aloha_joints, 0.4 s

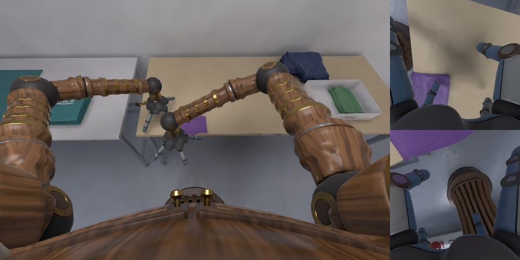R joints 10 73 -119 106 68 -69 -101, 425 85 851, -7 -3 -100, -90 -42 8, 157, tips 0 -89 179, 142 0 161, 0 87 179, -146 0 158. L joints 39 76 -118 92 67 -66 -61, 670 208 845, 6 8 -99, 57 81 10, 140, tips 0 80 179, 146 0 158, 0 -80 179, -146 0 157. Torso joints 477. Base. Camera 103 0 1702, 46 -2 -89, -3 -100 0
[0.679, 1.322, -2.063, 1.608, 1.163, -1.150, -1.073, 0.72, 0.000, 0.080, 0.179, 0.146, 0.000, 0.158, 0.000, -0.080, 0.179, -0.146, 0.000, 0.157, 0.180, 1.273, -2.081, 1.848, 1.190, -1.209, -1.769, 0.80, 0.000, -0.089, 0.179, 0.142, 0.000, 0.161, 0.000, 0.087, 0.179, -0.146, 0.000, 0.158, 0.477, 0.000, 0.000, 0.000]

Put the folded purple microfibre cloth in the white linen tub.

[0.672, 1.331, -2.068, 1.620, 1.169, -1.149, -1.056, 0.68, 0.000, 0.079, 0.179, 0.145, 0.000, 0.157, 0.000, -0.075, 0.179, -0.146, 0.000, 0.158, 0.227, 1.282, -2.103, 1.906, 1.160, -1.213, -1.733, 0.74, 0.000, -0.081, 0.179, 0.145, 0.000, 0.158, 0.000, 0.083, 0.179, -0.146, 0.000, 0.158, 0.477, 0.000, 0.000, 0.000]
